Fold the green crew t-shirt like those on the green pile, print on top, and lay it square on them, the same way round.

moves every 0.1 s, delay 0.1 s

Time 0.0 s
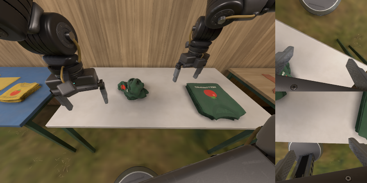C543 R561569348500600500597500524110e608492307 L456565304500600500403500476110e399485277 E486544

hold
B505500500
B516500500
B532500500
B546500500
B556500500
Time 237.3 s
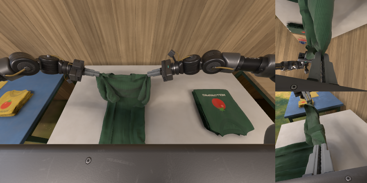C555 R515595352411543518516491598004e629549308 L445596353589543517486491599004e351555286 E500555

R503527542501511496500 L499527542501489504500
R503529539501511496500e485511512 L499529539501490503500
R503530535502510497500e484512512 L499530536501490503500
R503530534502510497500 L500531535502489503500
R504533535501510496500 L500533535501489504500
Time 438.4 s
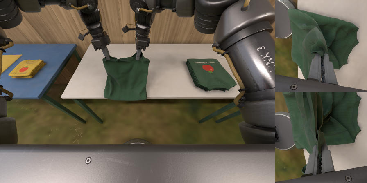C555 R500588376484598493494506600005e543516324 L456588376516598493508506599004e419511325 E500555

R500525520502500500500 L501525520502500500500
R500526520503500500500e487523503 L501526519
R500526519503500500500e489523503 L500526518503500500500
R500527517503500500500 L501528517503500500500
R500528516 L500528516503500500500
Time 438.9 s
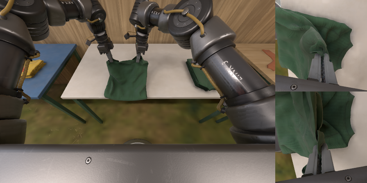C555 R500601386484599496493503600005e535529326 L456601386516599495509503600004e425522330 E500555

R500529514502501500500 L500529515503500500500
R500524512502501500500 L500523511
R500518508502500500500 L501517507
R500509504 L500508503501500500500
hold
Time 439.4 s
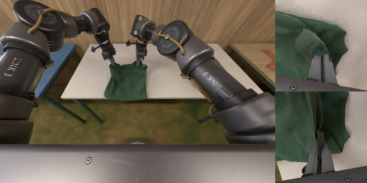C555 R500614391484599499493500600005e532540326 L457614392516599499509500600004e429530332 E500555

L500500500
hold
hold
hold
hold
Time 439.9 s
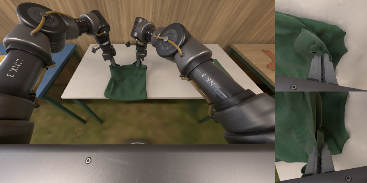C555 R500613392484599499494500600005e532540327 L457614392516599499509499600004e428530332 E500555

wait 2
R500504501501500500500 L500504501
R500510502 L499509502501500500500
R500517503502500500500 L499516504502500500500
R500521505502500500500 L498521505503500500500
R500523505503500500500 L499524504503500500500
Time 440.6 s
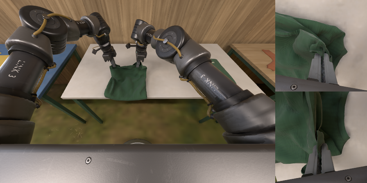C555 R500618393484599501494498600005e532544327 L456618393516599501509498600004e428534333 E500555

R500524504503500500500 L499523504503500500500
R500523503503500500500 L499524503
R500524502502500500500 L499524502502500500500
R500523502503500500500 L499524501503500500500
R500523501 L499522502
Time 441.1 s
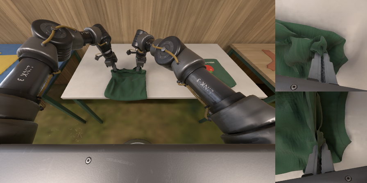C555 R500630394484599505494494600005e532552327 L456630395516599505509494599004e426542333 E500555

R500519501502500500500 L500519501502500500500
R500514501 L500514500
R501508500 L500507500
R500503500 L500502500
R500500500
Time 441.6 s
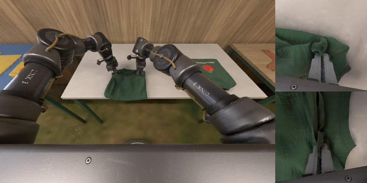C555 R500637395484598508493491599005e532556327 L456637396516598507509491599004e426546334 E500555

hold
hold
hold
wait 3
R500501502502500500512 L500500502502500500512
R500500504504500500530 L500500504504500500530
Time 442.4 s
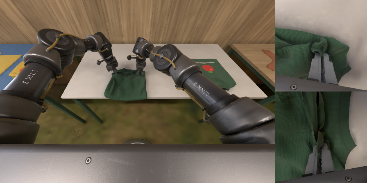C555 R500637395484598508493490599005e532556327 L456637396516598508509490599004e425546334 E500555

R500499506505500500500 L500500506505500500500
R500499508505500500522 L500499508505500500527
R500499509505500500500 L500498509505500500500
R500499509506500500500 L500498509506500500500
R500497511506500500500 L500498511506500500500
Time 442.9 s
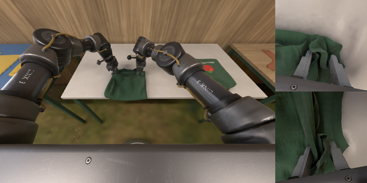C555 R500637399484597517493482598036e534554328 L456637399516597517509482598036e422546333 E500555

R501496513507501500500 L500496513507500500500
R500494514507500500500 L500493515507500500500e500495499
R500490514506500500500 L500490514506500500500
R500482509 L500482509
R502475502502500500509 L498475502502500500509
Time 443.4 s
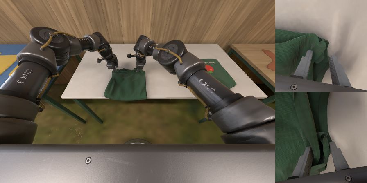C555 R500633405484595527494472596036e535553328 L456633406516595526509472596036e422544333 E500555

R507465494503500500500 L494464493503500500500
R511459485504500500516 L489459485504500500517
R516462473504500500500 L484462473505500500500
R520470461504500500507 L479471462505500500507e448469478
R521481454504500500500 L477482454504500500500
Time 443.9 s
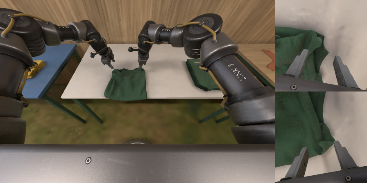C555 R506616396485593533494466594060e559533331 L449616396516593533509465593060e404529327 E500555

R521488452505500500506 L477488452504500500506
R521495450505500500500 L479495450505500500500
R520500449506500500506 L481499450506500500506
R519504448506500500500 L483502449506500500500
R517506449506500500506 L485504450506500499505e465501474
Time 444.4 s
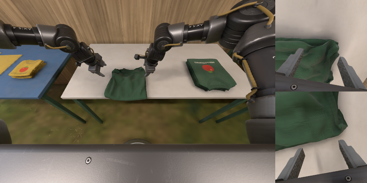C555 R516612371485589543494455589072e581526328 L439612372516589542509456589072e380525314 E500555

R516509450506500500500 L486508450507500499500e469505476
R515512451506500500500 L488510451506500500503e473508479
R512512458505500500500 L491511459505500500500e480512485
R508511470 L494510471503500500500e486514490
R504507484501500499500 L497507485
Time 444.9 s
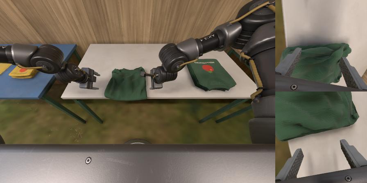C555 R522617350484584552494447584078e584526328 L434617351516584551508447584080e368529305 E500555

R502504495500500499503 L499503495
L500500500500501500500
R500500500
hold
hold
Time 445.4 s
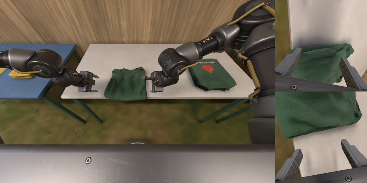C555 R522617348485584552494447584081e582526328 L433617349517584551509447584080e366530303 E500555

hold
L501500500
hold
hold
B499500500
B491500500
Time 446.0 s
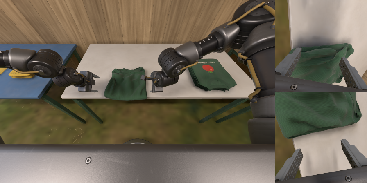C555 R522617348485584552494447584081e582526328 L433617349517584551509447584080e367530304 E500555

B476500500
B459500500
B450500500
B448500500
B456500500
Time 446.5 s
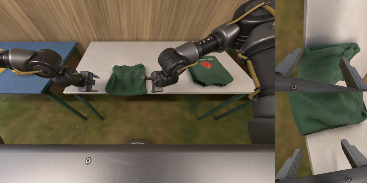C555 R522617348485584552494447584081e582526326 L433617349517584551509447584080e367530301 E500555

B469500500
hold
hold
hold
hold
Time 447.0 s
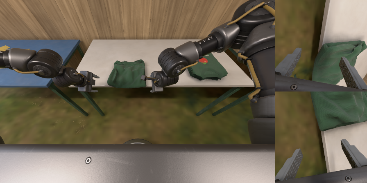C555 R522617348485584552494447584081e582526328 L433617349517584551509447584080e367530303 E500555

hold
hold
hold
hold
R495505500502500500500 L505505500502500500503
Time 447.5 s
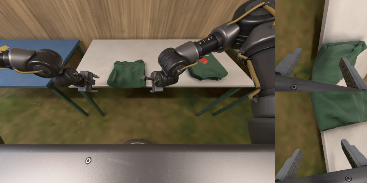C555 R522617348485584552494447584081e582526328 L433617349517584551509447584080e367530304 E500555

R490510498504500500505 L511510498504500500505
R483517497507500500500 L519517497507500500500
R478521499509500500505 L523522499509500500504
R476525500511500500500 L526525500511500500500
R476525501511500500500 L526525501511500500500
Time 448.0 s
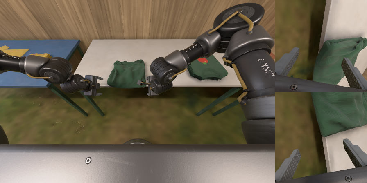C555 R515625348485579560494439579089e565534332 L441625349517578560509438578089e374540313 E500555

R476525503511500500500 L525526503510500500500
R477525507510500500500 L524525507509500500500e514542511
R479525514508500500500 L522525513508500499500e506543501
R481522519507500500500e484523498 L520522518507500499500e501541496
R486517519505500500500e493517499 L514517519506500500500
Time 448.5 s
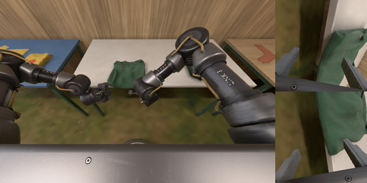C555 R504637352485568572494426567089e548548331 L453637352517568571508427568089e381560317 E500555

R490512514504500500500e500517499 L510511515505500500500
R495506508e505512500 L505505509
L503500504
hold
hold
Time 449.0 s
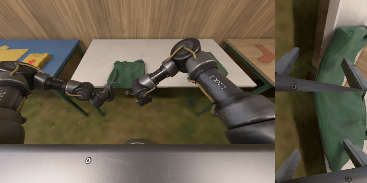C555 R500642357485564575494423564089e548553331 L456642358517564575508423564089e382565317 E500555

hold
R500495506 L501495507
R501491513 L501491513
R501492516 L501492516
R500499513500500500495 L500498513500500500495
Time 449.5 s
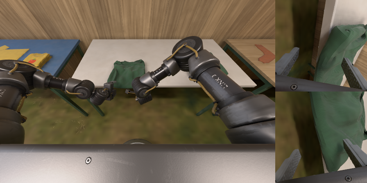C555 R500639360485564575494423564089e551550332 L457640361517564575508423564089e383563318 E500555

R499507510e509508501 L500506510
R500513507500500500487e513517501 L499513508500500500487
R501516505 L500517505
R501516504500500500496 L500516504500500500496
R500513502 L500513501500500500500
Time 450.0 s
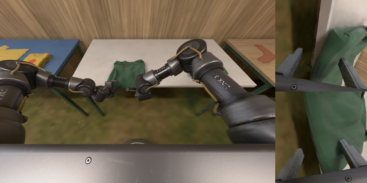C555 R500644364486564575494423564072e555556332 L457645365517564575508423564072e384566318 E500555

R499510499500500500494e504512499 L500509500500500500494
R500504497e506509501 L500505496
R501501494500500501488 L501501494500500500488
R500498493 L501498493
R499497493499499500482 L500497494499500500483
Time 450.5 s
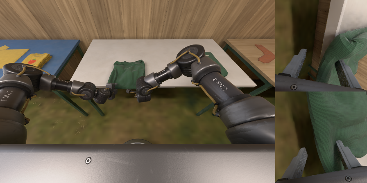C555 R500647364485564576494423563055e556560332 L457647364517564575508423563055e384568318 E500555

R499495496 L499495497
R500496498499500500480 L499495498499500500480
R501494502 L499494502
R501493504500500500490 L500493503500500500490
R500493504500500500490 L500493504500500500490
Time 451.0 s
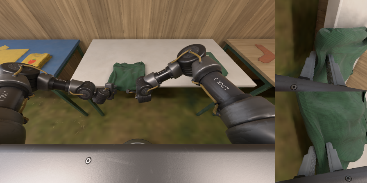C555 R500644363485564576494423564017e557558332 L457644363517564575508423564017e383566317 E500555

R500494503500500500492 L500494503500500500492
R500495503500500500493 L500496504500500500494
R501497503 L500497503
R500498502
hold
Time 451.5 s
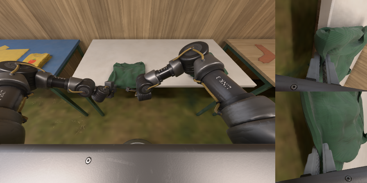C555 R500642364485564575494423564008e558557332 L457642365517564575508423564008e383565317 E500555

hold
L500500501
hold
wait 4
R500494502498500500500 L501494502498500500500
R500488503496500500500 L501487503496500500500e506484506
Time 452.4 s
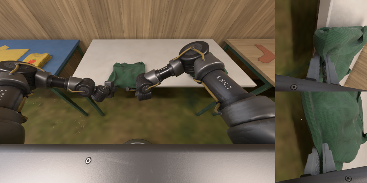C555 R500641364485565575493424565008e558556332 L457641365517565574508424565008e383564318 E500555

R500479505493500500500 L501479505493501500500e508472509
R501475504491500500500 L500475505491500501500
R501471505490500500500 L500471505490500501500
R500470505490500500500e510468499 L500470505490500501500
R500470505490500500500e508471499 L499470505489500500500
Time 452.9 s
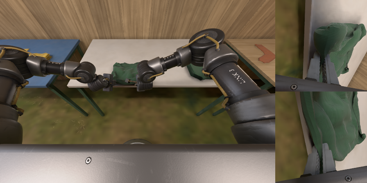C555 R500629366485575564494434575008e563543332 L457629367517575564509434575007e387549321 E500555

R500470505490500500500e509474498 L499471505489499500500
R500471505489500500500e509476497 L500471505489499500500
R500471506489500500500 L501471505490500501500
R501471506489500500500 L500470506489500500500
R501471506489500500500 L499471506489500500500
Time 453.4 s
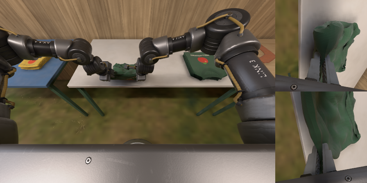C555 R500614369485585550494449586008e567531331 L457614370516585550508449585007e389534322 E500555

R500470506489500500500 L499470506489500500500
R500470505489500500500 L500471505489500501500
R500470505490500500500 L501470505489500500500
R501470504490500500500 L500469504489500500500
R500470502490500500500 L500469503490500500500e511476498
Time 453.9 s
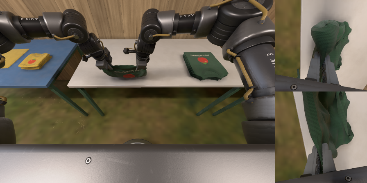C555 R501599372484593533494465594008e567522329 L456599372516593532508466594007e393523321 E500555

R500469502490500500500 L500469502491500500500
R500469501492500500500e489476492 L500469501492500500500
R500469500493500500500e488472489 L501469500493500500500e514476497
R500468500493500499500e487473489 L500469500493500501500e516471494
R500468500493500500500e486478490 L500468500493500501500e518469493
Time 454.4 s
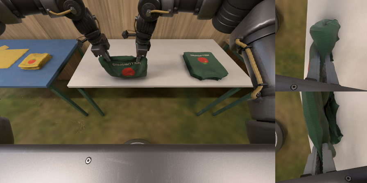C555 R501584372484597519494479598008e562510325 L457584373516597519508479598007e400511319 E500555

R501469500493500500500e485477488 L500468500493500500500e519470492
R501469500494500500500e484477487 L500469500494500500500e519474492
R500468499495500499500e482478486 L500468499495500500500e519474491
R500468497496500500500e483478485 L500468497496500500500e519475492
R502468496496500500500e486479485 L502468496497500500500e518478491
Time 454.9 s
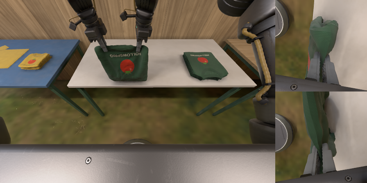C555 R501568372484598510494489599008e554499318 L457568373516598509508489599007e409497315 E500555

R504469495497500500500 L503469495497500500500e518478490
R504469494497500500500 L504469494497500500500e519477488
R504471494e491481485 L504470494498500501500e519479489
R504475494498500500500e493483486 L504476494498500501500e515485492
R504481495 L503482495
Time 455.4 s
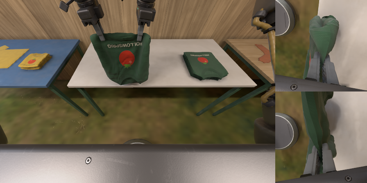C555 R502553370484599505494493600008e550490311 L458553370516599505509494599007e417487310 E500555

R502490497 L502490497
hold
hold
hold
hold
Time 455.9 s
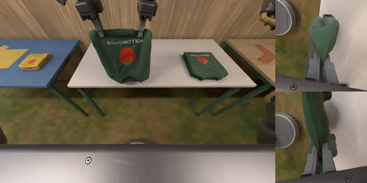C555 R503551369484599505494494600008e549489310 L459551369516599504509494599007e419486309 E500555

hold
hold
hold
hold
hold
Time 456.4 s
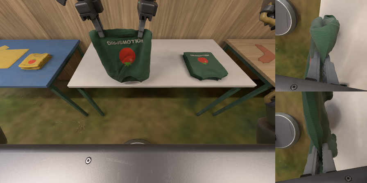C555 R503551369484599505494494600008e549489310 L459551370516599504509494599007e419486309 E500555

hold
hold
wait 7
R502498495 L502498495
R505496490 L504497490
R508494484499500500500 L508494484499500500500e496493492
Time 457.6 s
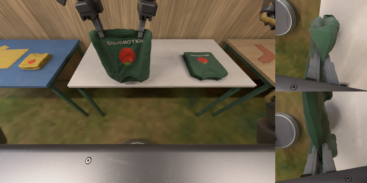C555 R503551368484599505494494600008e552488309 L459551368516599504509494599007e418486308 E500555

R511492480 L510492479e497489488
R512492477 L512492477499500500500e496489488
R512492477499500500500e524485488 L511492477
R511492477 L511492478499500500500
R511492478498500499500 L510492478
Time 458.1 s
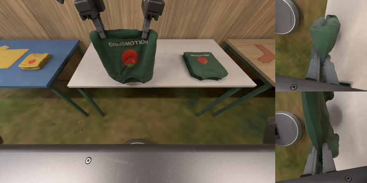C555 R508547358484599504494495600008e563482305 L464547359516599503509495600007e415481303 E500555

R511492478 L511492477498500500500
R511493478 L511493478
R512492477499500500500 L511492478e498491489
R512492477 L511492478e499488486
R511492477498500500500e519491487 L511492477499500500500e499490487
